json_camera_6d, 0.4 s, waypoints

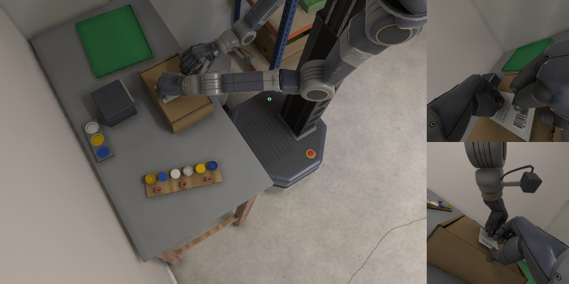R -82 -232 1297, -60 58 55, -61 11 -78, 16, tips 15 31 124, 21 62 125, 4 62 125, -12 63 121, -28 65 110. L -157 -186 1291, -27 19 95, 92 33 19, 0, tips 15 -44 123, 22 -52 126, 4 -49 125, -12 -51 122, -27 -53 110. Base. Camera 2026, -1 -36 -93
{"right": {"position": [-0.082, -0.232, 1.297], "rotation": [0.514, 0.806, -0.292, -0.613, 0.108, -0.782], "gripper": 0.016, "thumb": [0.015, 0.031, 0.124], "index": [0.021, 0.062, 0.125], "middle": [0.004, 0.062, 0.125], "ring": [-0.012, 0.063, 0.121], "little": [-0.028, 0.065, 0.110]}, "left": {"position": [-0.157, -0.186, 1.291], "rotation": [0.281, -0.924, 0.260, 0.922, 0.335, 0.194], "gripper": 0.000, "thumb": [0.015, -0.044, 0.123], "index": [0.022, -0.052, 0.126], "middle": [0.004, -0.049, 0.125], "ring": [-0.012, -0.051, 0.122], "little": [-0.027, -0.053, 0.110]}, "base": [0.000, 0.000, 0.000]}

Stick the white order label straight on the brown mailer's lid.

{"right": {"position": [-0.046, -0.250, 1.315], "rotation": [0.543, 0.785, -0.297, -0.721, 0.256, -0.644], "gripper": 0.016, "thumb": [0.015, 0.031, 0.124], "index": [0.021, 0.062, 0.125], "middle": [0.004, 0.062, 0.125], "ring": [-0.012, 0.063, 0.121], "little": [-0.028, 0.065, 0.109]}, "left": {"position": [-0.156, -0.186, 1.293], "rotation": [0.282, -0.924, 0.258, 0.923, 0.335, 0.189], "gripper": 0.000, "thumb": [0.017, -0.055, 0.119], "index": [0.020, -0.042, 0.123], "middle": [0.005, -0.046, 0.124], "ring": [-0.012, -0.051, 0.122], "little": [-0.027, -0.053, 0.110]}, "base": [0.000, 0.000, 0.000]}
